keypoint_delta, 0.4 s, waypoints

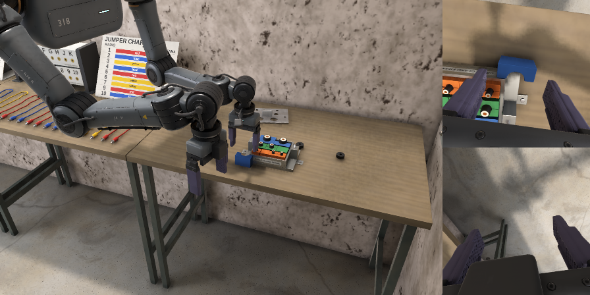R -44 556 718, 0 100 0, -59 0 -81, 94. L 61 690 1075, 0 100 0, -90 0 44, 75. Base. Camera 775, -1 55 84, 100 3 0

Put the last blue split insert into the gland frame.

R500500500 L498539497500499499502499503 B500500500
